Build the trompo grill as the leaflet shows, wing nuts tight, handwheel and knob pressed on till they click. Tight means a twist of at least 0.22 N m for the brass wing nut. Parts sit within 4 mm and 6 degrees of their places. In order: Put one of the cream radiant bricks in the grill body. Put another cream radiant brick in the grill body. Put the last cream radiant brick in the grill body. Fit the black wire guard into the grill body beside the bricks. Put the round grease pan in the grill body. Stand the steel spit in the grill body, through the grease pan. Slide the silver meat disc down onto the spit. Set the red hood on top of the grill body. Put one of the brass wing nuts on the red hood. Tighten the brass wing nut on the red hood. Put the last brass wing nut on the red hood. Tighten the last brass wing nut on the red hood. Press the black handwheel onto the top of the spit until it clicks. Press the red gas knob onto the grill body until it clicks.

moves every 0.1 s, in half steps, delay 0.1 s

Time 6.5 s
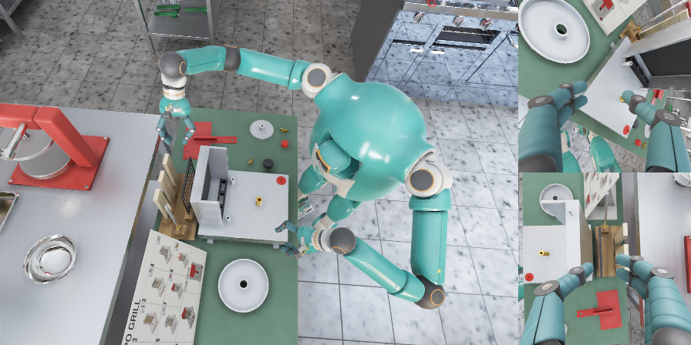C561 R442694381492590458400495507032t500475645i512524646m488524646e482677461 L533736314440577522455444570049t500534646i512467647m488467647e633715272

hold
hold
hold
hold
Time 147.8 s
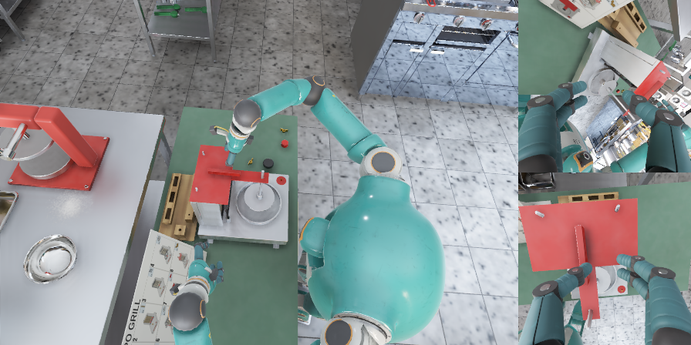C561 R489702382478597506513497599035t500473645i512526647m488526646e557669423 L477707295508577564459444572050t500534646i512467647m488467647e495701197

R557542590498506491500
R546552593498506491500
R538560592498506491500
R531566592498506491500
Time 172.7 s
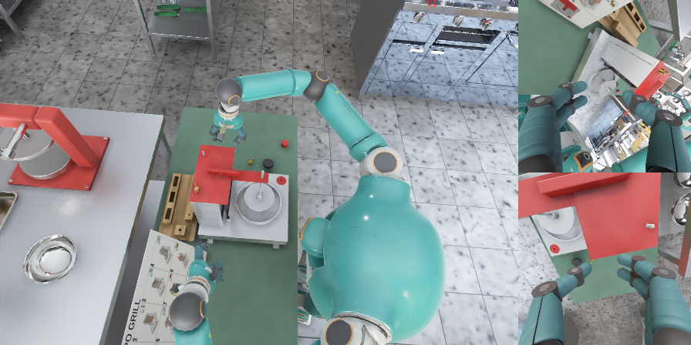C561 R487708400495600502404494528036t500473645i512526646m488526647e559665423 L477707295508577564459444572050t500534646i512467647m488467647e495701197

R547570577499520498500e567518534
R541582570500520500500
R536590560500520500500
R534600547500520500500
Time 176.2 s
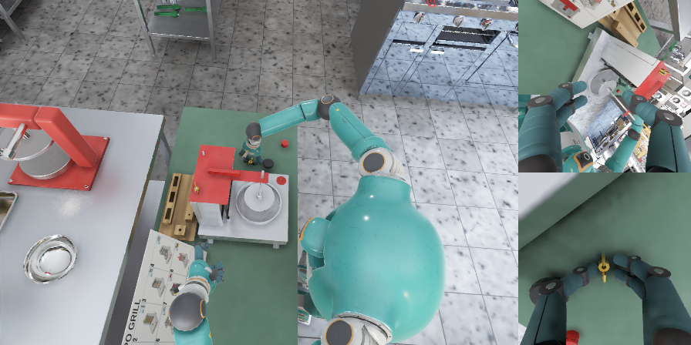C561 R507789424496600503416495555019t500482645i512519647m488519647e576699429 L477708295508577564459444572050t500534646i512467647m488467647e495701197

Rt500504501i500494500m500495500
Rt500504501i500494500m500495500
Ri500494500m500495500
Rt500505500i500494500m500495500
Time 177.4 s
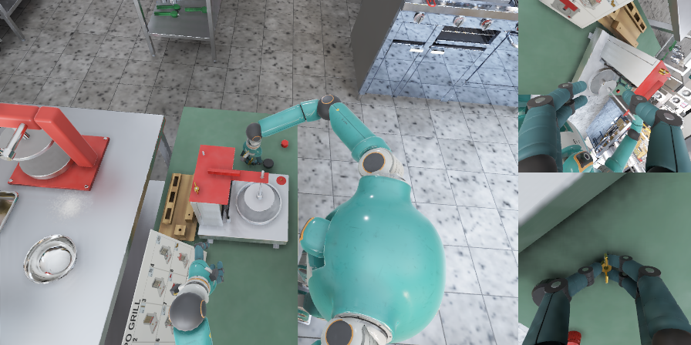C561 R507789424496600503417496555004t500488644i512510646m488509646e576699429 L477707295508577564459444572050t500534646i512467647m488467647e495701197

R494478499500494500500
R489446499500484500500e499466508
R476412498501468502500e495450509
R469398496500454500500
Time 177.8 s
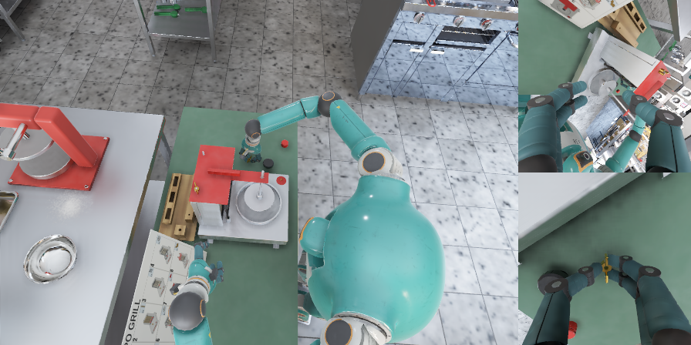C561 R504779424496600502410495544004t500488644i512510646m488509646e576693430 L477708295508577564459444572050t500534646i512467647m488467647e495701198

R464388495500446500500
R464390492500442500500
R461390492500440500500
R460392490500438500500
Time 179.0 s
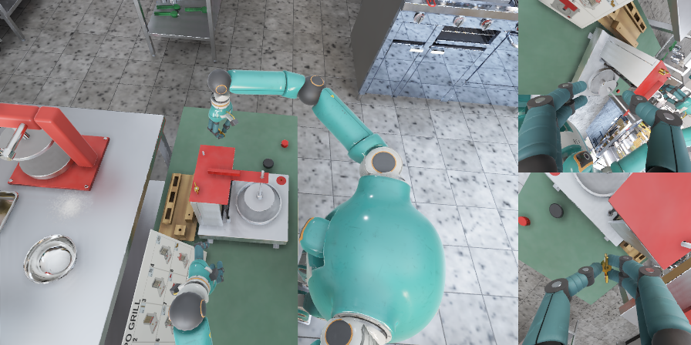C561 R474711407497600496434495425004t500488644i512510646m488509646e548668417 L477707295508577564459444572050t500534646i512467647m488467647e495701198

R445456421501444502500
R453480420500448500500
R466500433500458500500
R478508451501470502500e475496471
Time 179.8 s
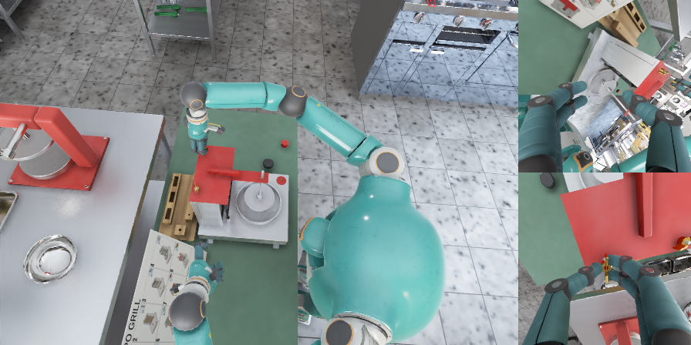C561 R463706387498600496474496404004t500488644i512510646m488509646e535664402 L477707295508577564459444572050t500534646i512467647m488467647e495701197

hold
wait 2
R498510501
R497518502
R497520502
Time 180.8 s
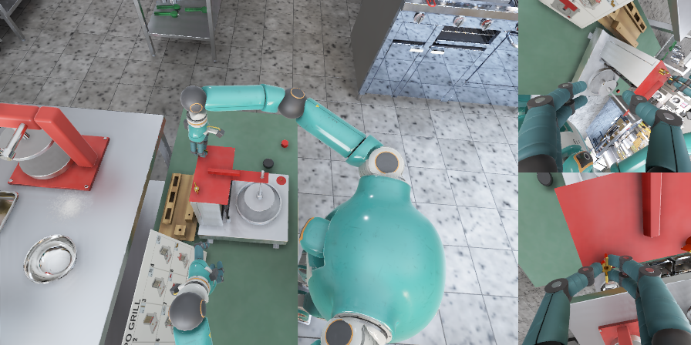C561 R462710388498600496474496404004t500488644i512510646m488509646e535666403 L477707295508577564459444572050t500534646i512467647m488467647e495701197

R500504500
R500508500
R500508500
Rt500515493i500486494m500488495
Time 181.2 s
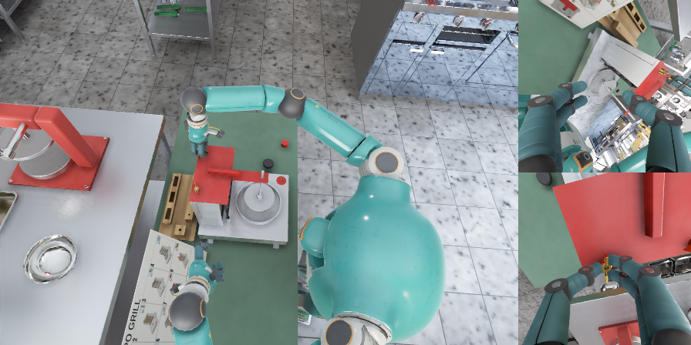C561 R462711388498600496474496404004t500489644i512510646m488509646e535667403 L477707295508577564459444572050t500534646i512467647m488467647e495701197

Rt500505498i500495498m500496498
R500500500t500499500i500501500m500501500
Rt500498500i500502500m500502500
Rt500497500i500503500m500503500
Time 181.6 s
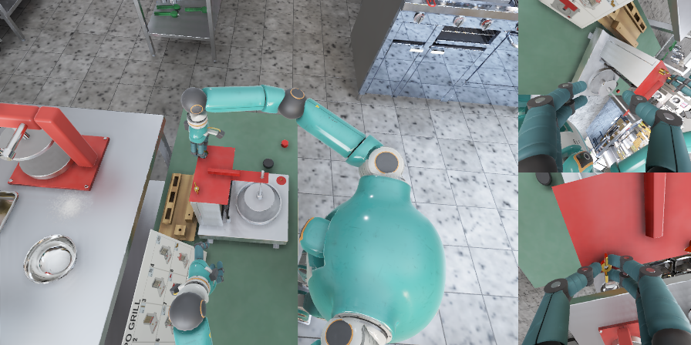C561 R462712388498600496474496404008t500486645i512512647m488511646e535667403 L477707295508577564459444572050t500534646i512467647m488467647e495701197

Rt500496500i500504500m500504500
Rt500488500i500514500m500514500
Rt500490500m500512500
Ri500509499
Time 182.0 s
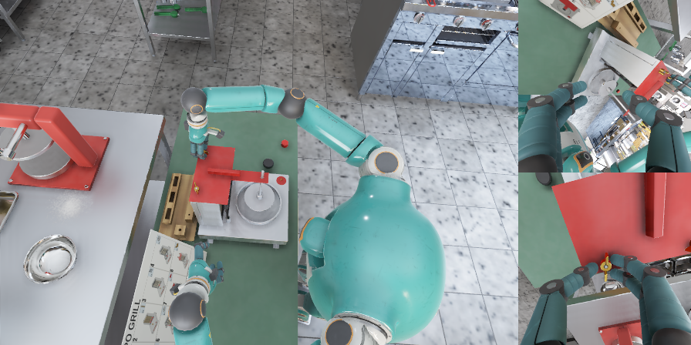C561 R462712388498600496474496404027t500477645i512522647m488520646e535667403 L477707295508577564459444572050t500534646i512467647m488467647e495701197

Rt500497501i500503500
R502500499502500499500
R504500489506502498500
R507498480508506497500
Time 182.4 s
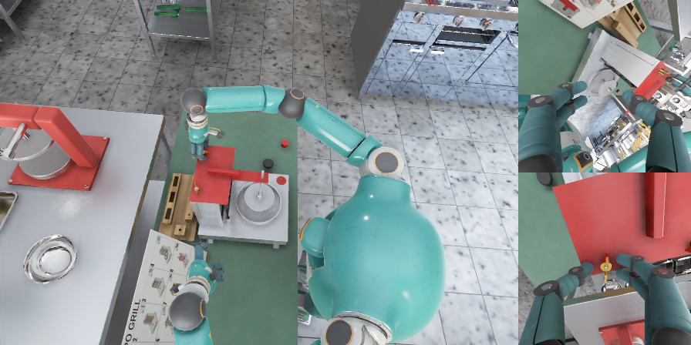C561 R463712387499600498473498404033t500474646i512525647m488524646e535667403 L477708295508577564459444572050t500534646i512467647m488467647e495701197

R512498470
R516500465
R505502464
R486500463500500500500
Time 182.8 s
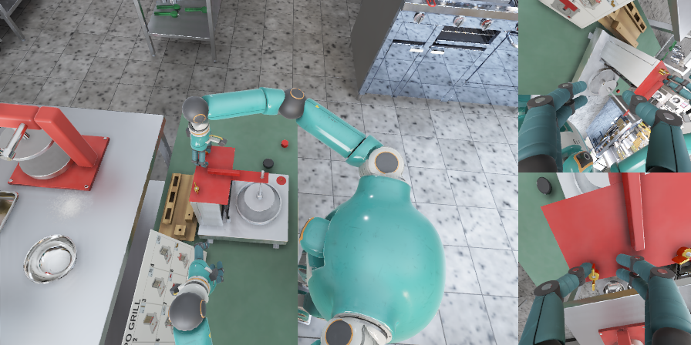C561 R465711380500600500471500404035t500472646i512525647m488524646e535667402 L477707295508577564459444572050t500534646i512467647m488467647e495701197

R470500470
R461500485t500504499
R457500510t500504499
R464500528t500503499
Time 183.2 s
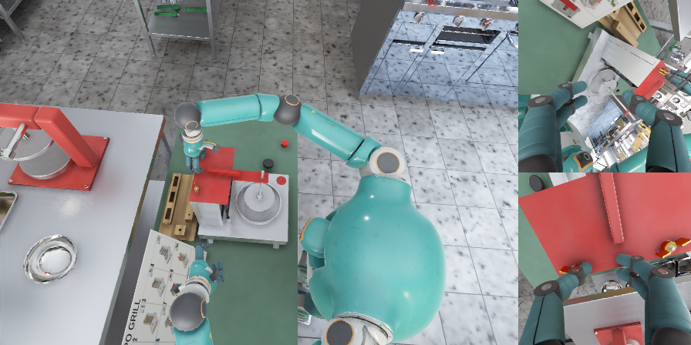C561 R458711377500600500471500404032t500475645i512525647m488524646e529666394 L477707295508577564459444572050t500534646i512467647m488467647e495701197

R483502541
R503502543
R522502536t500497501
R535502523t500496501
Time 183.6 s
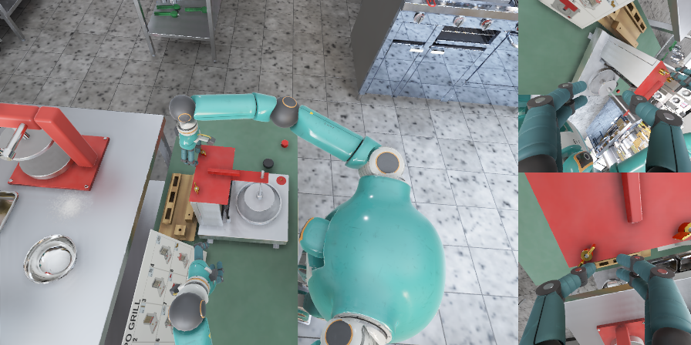C561 R458711384500600500471500404029t500479644i512525647m488524646e530666396 L477708295508577564459444572050t500534646i512467647m488467647e495701197

R541502504t500495501e533498546
R539500482t500495501
R526498468
R507500460t500499500
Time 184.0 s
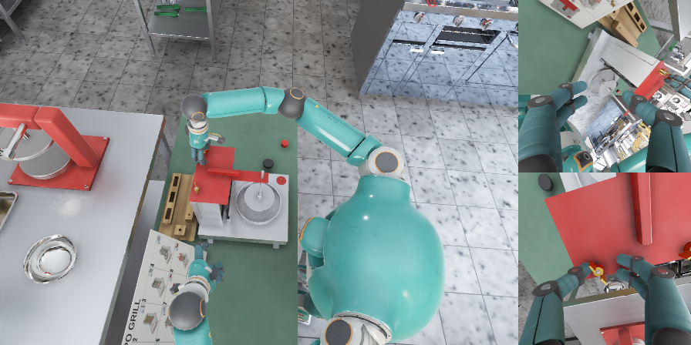C561 R465711382500600500471500404036t500471646i512525647m488524646e535666403 L477707295508577564459444572050t500534646i512467647m488467647e495701198

R486500463
R471500469t500503499
R462500486t500505499
R455500507t500506499
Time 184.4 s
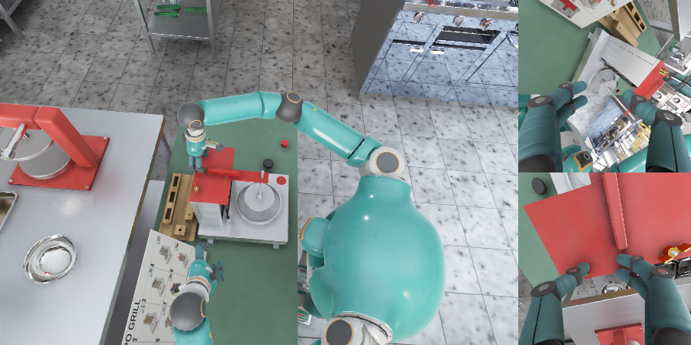C561 R461711376500600500471500404036t500472646i512525647m488524646e531666397 L478707295508577564459444572050t500534646i512467647m488467647e495701198

R464502528
R482502542t500502500
R504500545t500499501
R522500539
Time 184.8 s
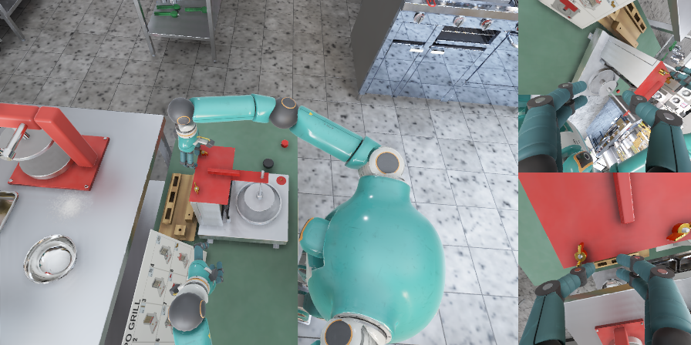C561 R456711383500600500471500404028t500479644i512525647m488524646e529666394 L477708295508577564459444572050t500534646i512467647m488467647e495701197

R534500522t500496501
R542502503t500495501
R538502484t500495501
R526500468t500496501
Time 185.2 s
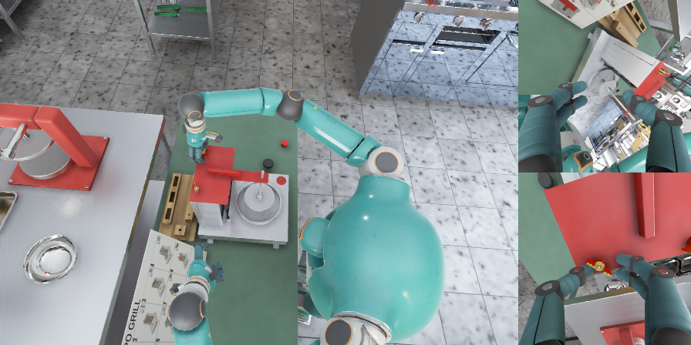C561 R464712384500600500471500404034t500473646i512525647m488524646e535667403 L477708295508577564459444572050t500534646i512467647m488467647e495701198

R507498460
R488500461t500501500e483492478
R471500472t500503499
R459500486t500505499
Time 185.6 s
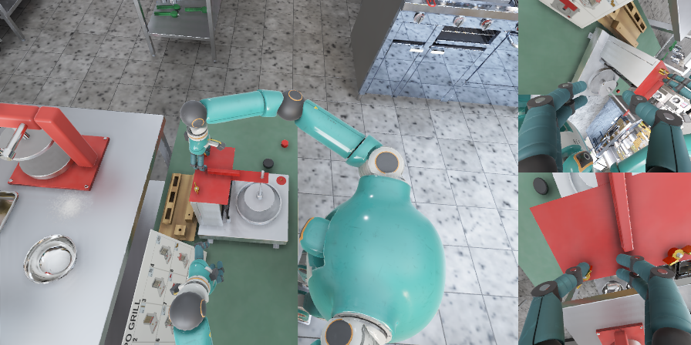C561 R463711377501600500471500404038t500470647i512525647m488524646e532666399 L477707295508577564459444572050t500534646i512467647m488467647e495701198

R456500509t500506499
R462500529t500504499
R480502540
R503502543
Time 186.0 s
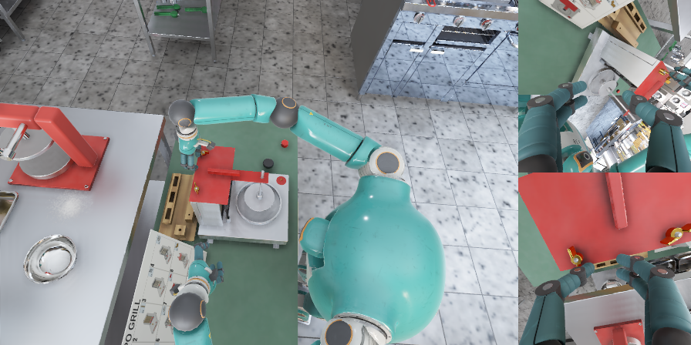C561 R456711380500600500471500404029t500478645i512525647m488524646e528666393 L477708295508577564459444572050t500534646i512467647m488467647e495701197

R524500535t500497501
R535500523t500496501
R541500504t500495501
R539502488t500495501
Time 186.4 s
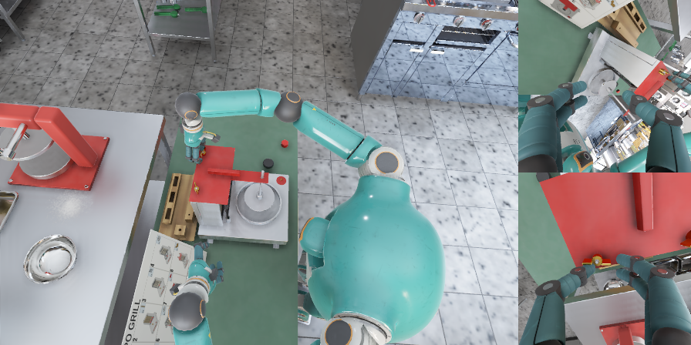C561 R462711385500600500471500404031t500476645i512525647m488524646e534667401 L477708295508577564459444572050t500534646i512467647m488467647e495701197

R525500486t500496501
R510500493
hold
Rt500502500
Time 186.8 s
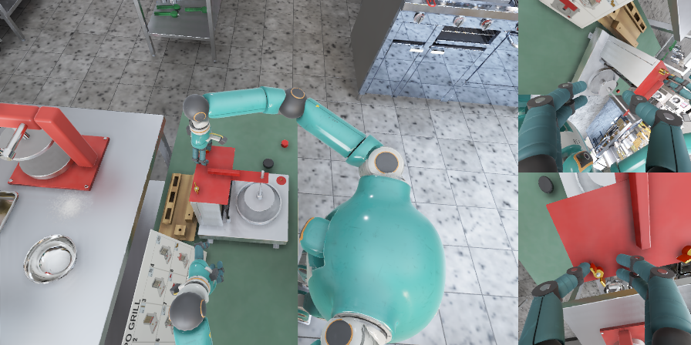C561 R465711384500600500471500404036t500471646i512525647m488524646e535667404 L477707295508577564459444572050t500534646i512467647m488467647e495701197

R501500494
R501500482t500504499
R498500468
R489500466t500505499
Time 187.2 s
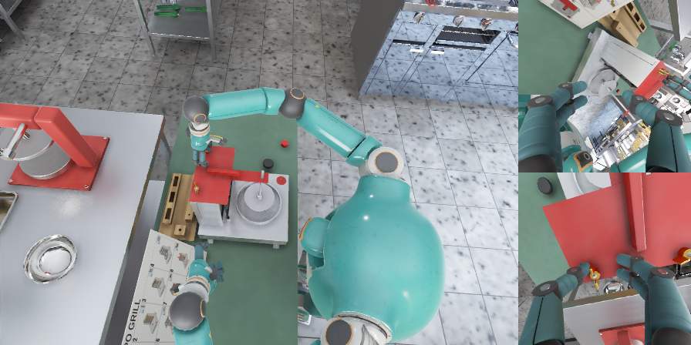C561 R465711380500600500471500404036t500471646i512525647m488524646e535667402 L477707295508577564459444572050t500534646i512467647m488467647e495701198

R477500470t500505499
R467500483t500506499
R462500499
R465500517t500504499
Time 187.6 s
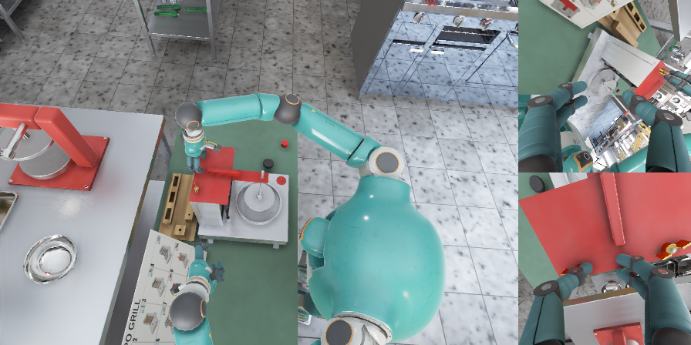C561 R459711376500600500471500404031t500476645i512525647m488524646e530667395 L477707295508577564459444572050t500534646i512467647m488467647e495701197

R473500531t500502499
R488502537
R505502539t500498500
R522500531t500496501e522496536
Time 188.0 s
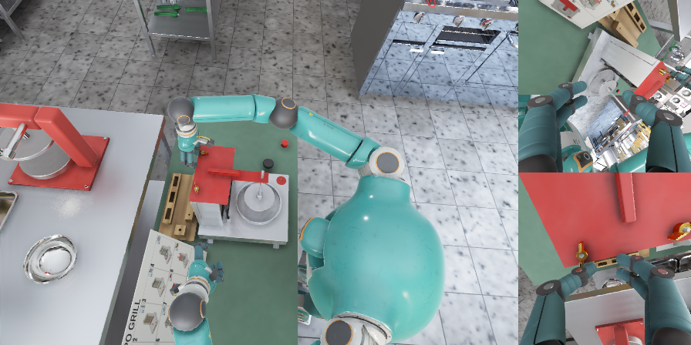C561 R456711383500600500471500404027t500480644i512525647m488524646e529666394 L477708295508577564459444572050t500534646i512467647m488467647e495701197

R533500523t500494502
R538500506t500493502
R537500489t500493502
R528500474t500495501
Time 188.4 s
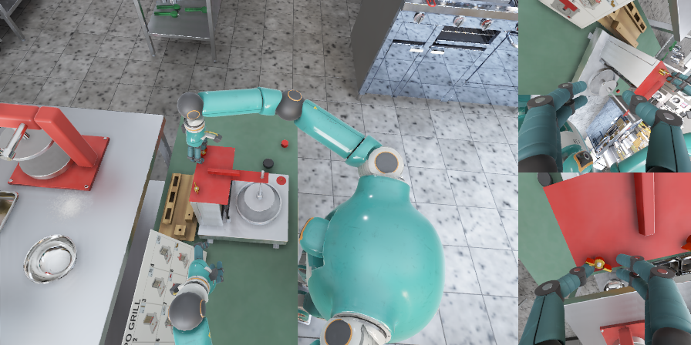C561 R463711385500600500471500404034t500474646i512525647m488524646e534666402 L477708295508577564459444572050t500534646i512467647m488467647e495701198

R516500468
R507502477
R504502492t500502500
R503500508t500504500
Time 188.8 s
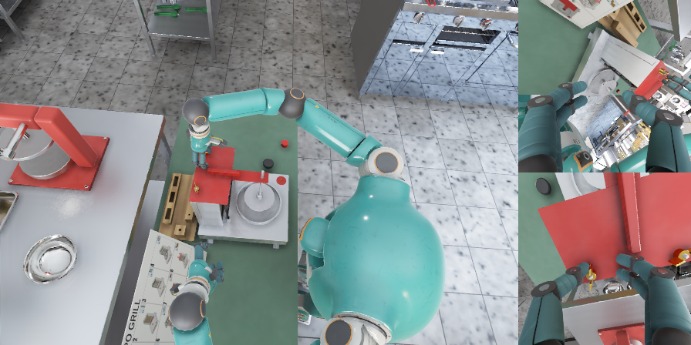C561 R465711380500600500471500404037t500470646i512525647m488524646e535667403 L477708295508577564459444572050t500534646i512467647m488467647e495701197

R500500520500504500500t500504499
R490506533495528504500t500504499
R482510539491548505500t500506499i500496499m500497500
R486508528492538503500t500505499
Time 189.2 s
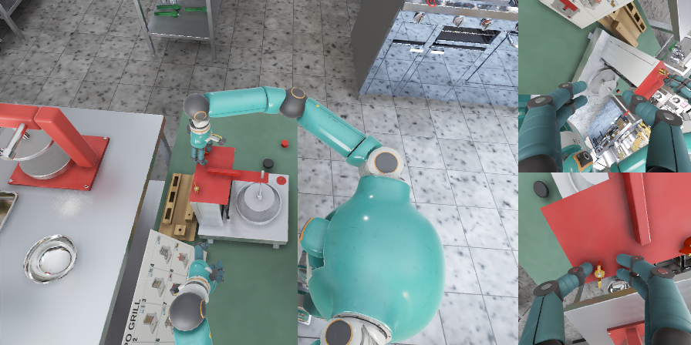C561 R463713386498600497454496411032t500475645i512524647m488524646e536668405 L477708295508577564459444572050t500534646i512467647m488467647e495701197

Rt500517494i500486496m500488497
R498502501t500528487i500478492m500478492
Rt500527487i500478492m500478492
Rt500489505i500507503m500506503
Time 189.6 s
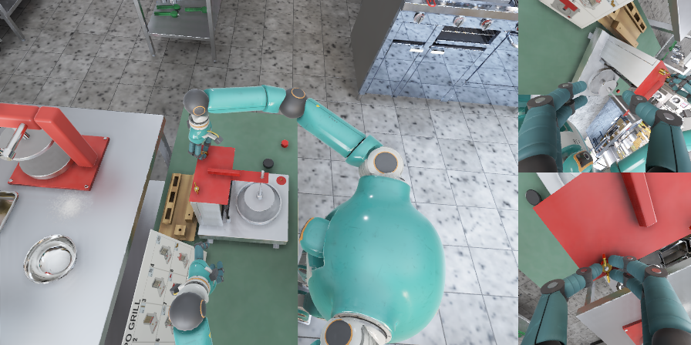C561 R463713388497600496448495415000t500494638i512509642m488512643e536668405 L477707295508577564459444572050t500534646i512467647m488467647e495701197

Rt500492506i500504503m500502502
Rt500508498i500491497m500489496
Rt500526484i500476488m500475488
Rt500527483i500478489m500478489
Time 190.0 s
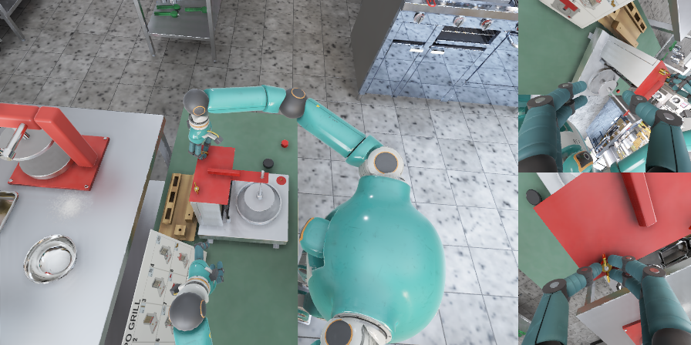C561 R463713388497600496448495415003t500490642i512509644m488512644e536668405 L477708295508577564459444572050t500534646i512467647m488467647e495701198

Rt500527483i500480490m500476488
Rt500521487i500479489
Rt500522487i500478489m500476488
Rt500523486i500477488m500475487
hold
R497504500500504500500t500525484i500476487m500474486
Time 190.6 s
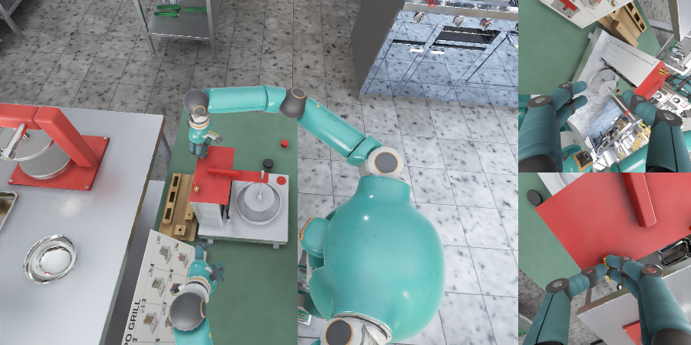C561 R463712388497600496448495415000t500495640i512508644m488511645e536668405 L477707295508577564459444572050t500534646i512467647m488467647e495701197

R499504498500532500500
R499504498498560501500t500526482i500475486m500472485e508496507
R499504498498574501500t500527481i500474485m500471484
R499504498498578501500
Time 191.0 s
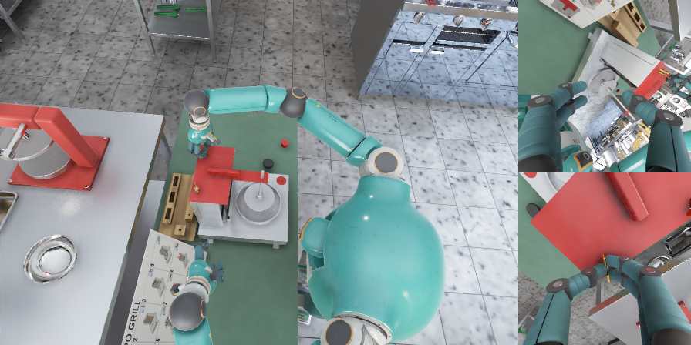C561 R463712387496600497426495433000t500495640i512508644m488511645e537667405 L477707295508577564459444572050t500534646i512467647m488467647e495701197

R499504498498578501500t500528480i500473484m500470483
R499504498500578500500
R499504498501578502500
R499504498501578502500
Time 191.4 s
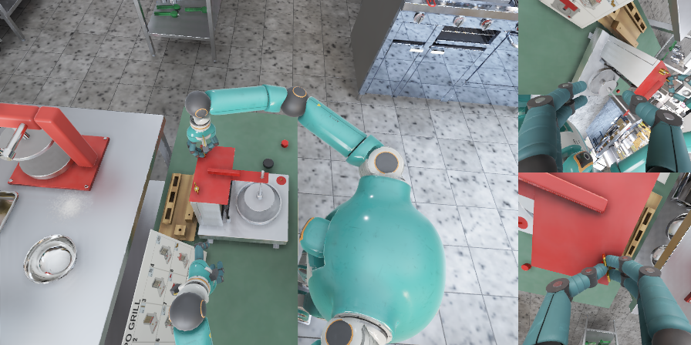C561 R463712387495600500401495484000t500495640i512508644m488511645e537668405 L477708295508577564459444572050t500534646i512467647m488467647e495701197

R499504498498578501500e501496502
R499504498498578501500
R499504498501578502500
R499504498501572502500t500529479m500469481
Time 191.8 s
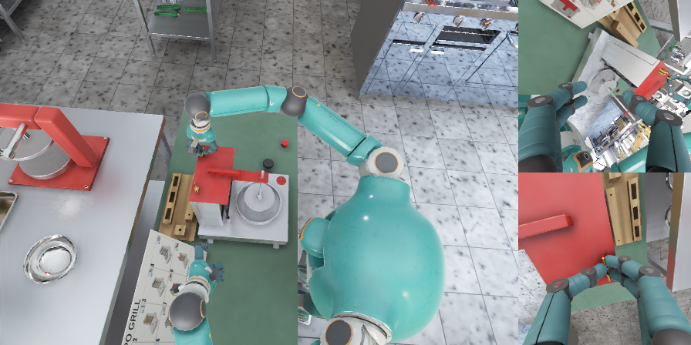C561 R463712387495600503409495540000t500495640i512507644m488512646e536667405 L477708295508577564459444572050t500534646i512467647m488467647e495701197

R500504500501546502500
R500506500500520500500i500478487m500467481
Ri500477485m500468482
hold
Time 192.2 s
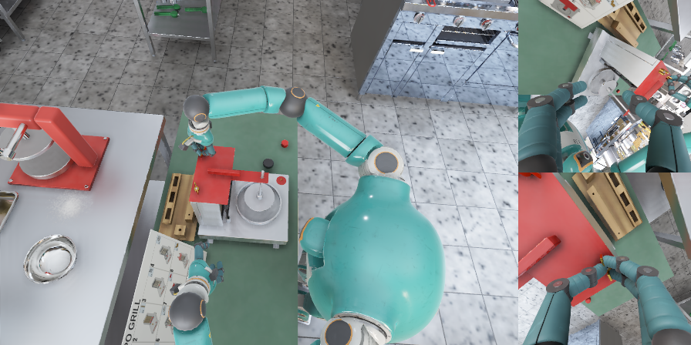C561 R463712387496600504423494563000t500495640i512504643m488513646e536667404 L477707295508577564459444572050t500534646i512467647m488467647e495701197

R501506502501498502500
R501506502501486502500
R501506502500474500500i500478486m500469482
R501506502500480500500t500520488i500485491m500477488
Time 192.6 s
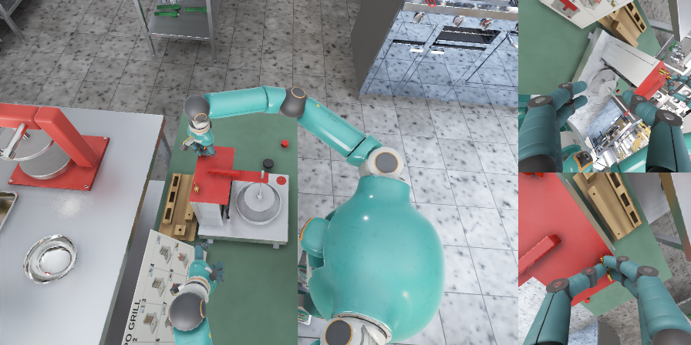C561 R463712386495600504418494557000t500495640i512505644m488512646e536667404 L477708295508577564459444572050t500534646i512467647m488467647e495701197

Rt500500499i500502500m500496497
Rt500484504i500514502m500509500
Rt500481505i500516503m500511501
Rt500478506i500517503m500511501
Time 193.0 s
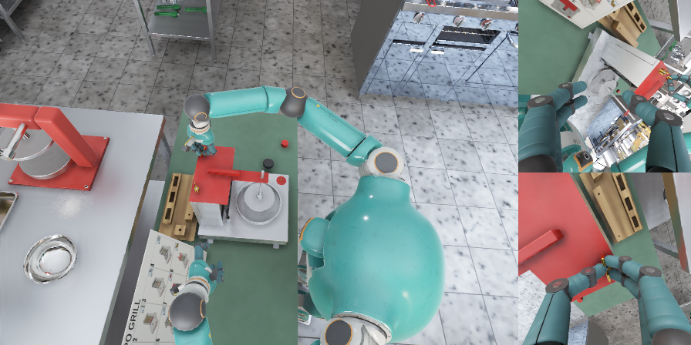C561 R463712387495600503415494552005t500491640i512512645m488515645e536667405 L477708295508577564459444572050t500534646i512467647m488467647e495701197

Rt500486504i500508501m500506501
R500500500500498500500t500493502i500502500m500502500
R500500500
R500490500m500499500
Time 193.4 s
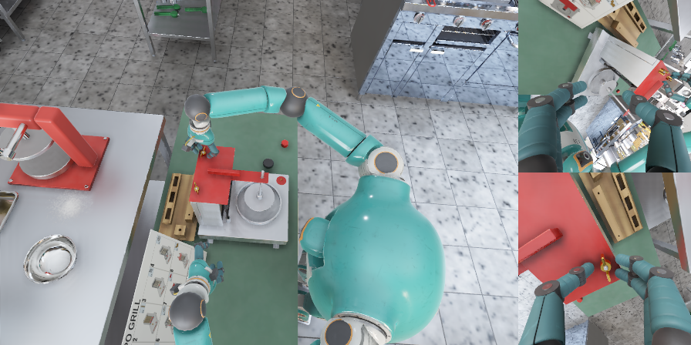C561 R463713387495600503414494552030t500476645i512523647m488523647e536667405 L477707295508577564459444572050t500534646i512467647m488467647e495701197

R500478500t500498501
R500466500t500501500
R502464499t500503499
R502468499e500476493
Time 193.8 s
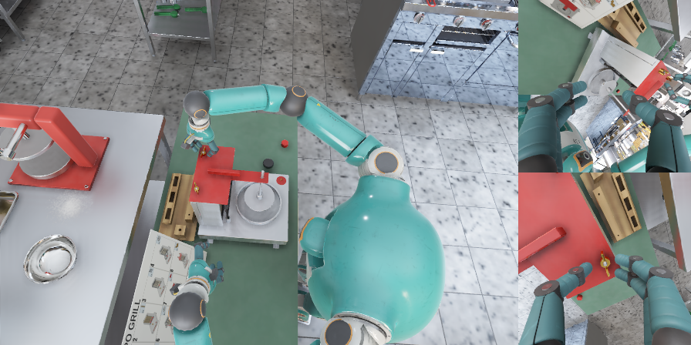C561 R463707387495600503415494552031t500474646i512523646m488522646e536664404 L477707295508577564459444572050t500534646i512467647m488467647e495701197

R500474500
R498486501t500501500
hold
hold
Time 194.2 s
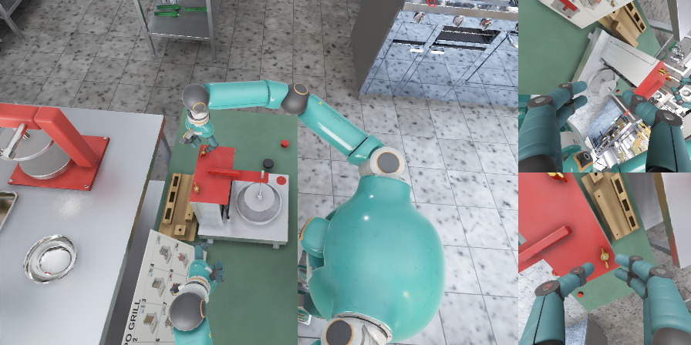C561 R463703387495600503414494551029t500476645i512523646m488522646e536662403 L477707295508577564459444572050t500534646i512467647m488467647e495701197

hold
R501512502500486500500
R501526502500472500500
R498532501500470500500
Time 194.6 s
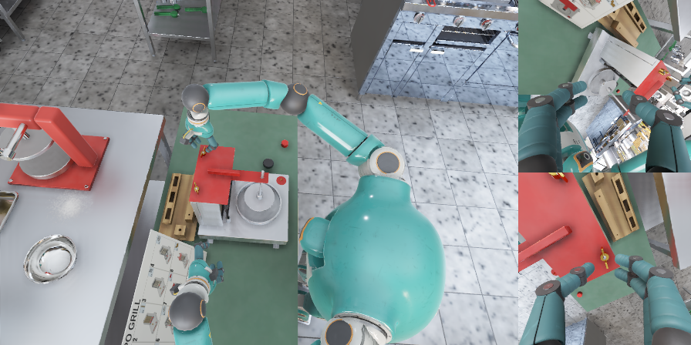C561 R463705387495600503411494545028t500477645i512523646m488522646e536663404 L477707295508577564459444572050t500534646i512467647m488467647e495701197

R498532501500478500500
R500534500500488500500
R500530500
R500520500
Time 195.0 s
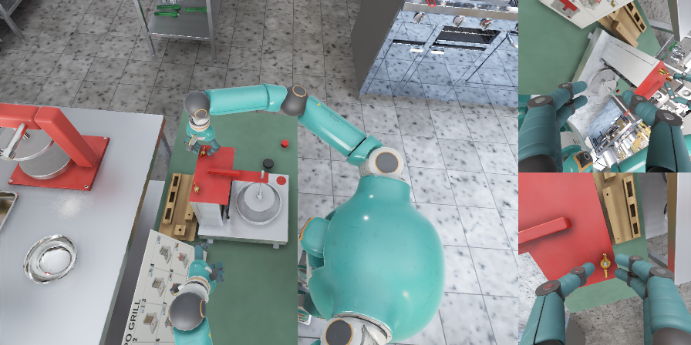C561 R463712387495600502406494532028t500477645i512523646m488522646e537667405 L477707295508577564459444572050t500534646i512467647m488467647e495701197

hold
hold
Rt500503500i500496500m500496500
Rt500504500i500495500m500495500
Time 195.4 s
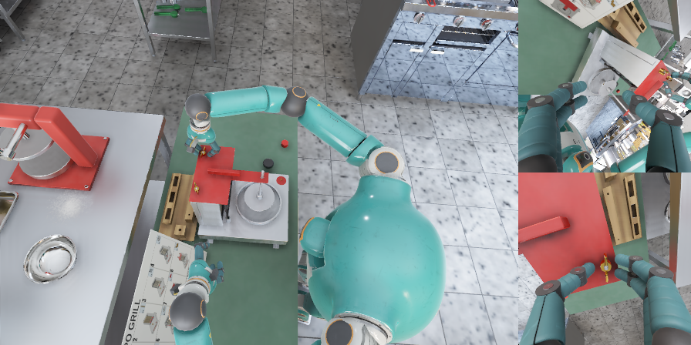C561 R463713387495600502406494532027t500477645i512522646m488521647e537667405 L477707295508577564459444572050t500534646i512467647m488467647e495701197

hold
Rt500504500i500495500m500495500
Rt500504500i500495500m500495500
Ri500495500m500495500
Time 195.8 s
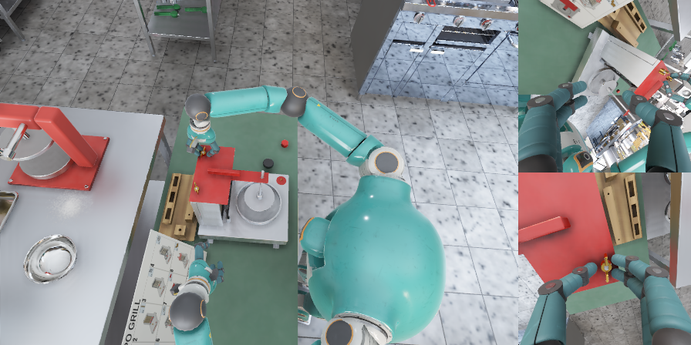C561 R463713387495600502406494532017t500481645i512516647m488516647e537667405 L477708295508577564459444572050t500534646i512467647m488467647e495701197

Rt500503501i500495500m500495500
Rt500503501i500495500m500495500
Rt500504501i500495500m500495500
Rt500505500i500498500m500500499
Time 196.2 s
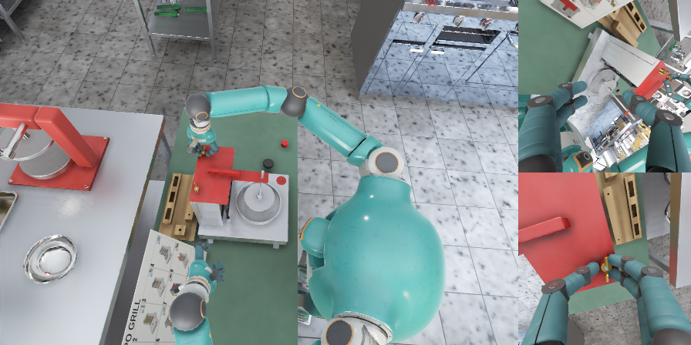C561 R463713387495600502406494532010t500485646i512512647m488512647e537667405 L477707295508577564459444572050t500534646i512467647m488467647e495701197

Rt500505500i500500499
Rt500501499i500498499m500498499
Rt500516492i500485494m500484494
Rt500530481i500473486m500472486
Rt500539471i500466479m500466479
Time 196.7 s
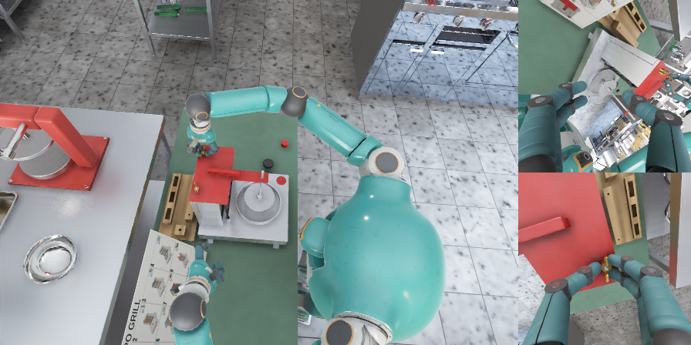C561 R463713387495600502406494532005t500488645i512510646m488510646e537667405 L477708295508577564459444572050t500534646i512467647m488467647e495701197

Ri500468480m500467480
Rm500468481
Rt500537473
hold
R498502501500504500500
R498502501500524500500
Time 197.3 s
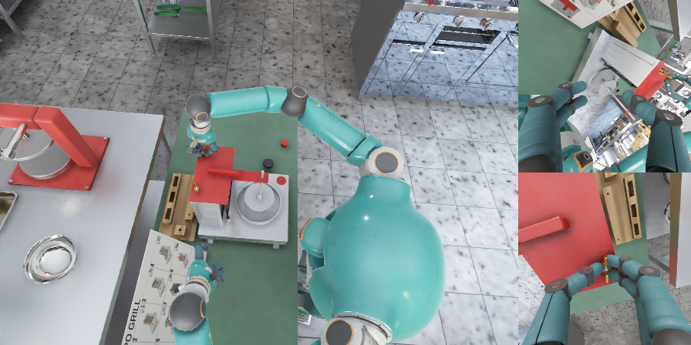C561 R463713387494600502406494533003t500489644i512509646m488509646e537667405 L477707295508577564459444572050t500534646i512467647m488467647e495701197

R497502500500546500500
R498502501500556500500
R500502500500560500500i500472483m500466479
R500502500499560498500i500474484m500464478e495494494
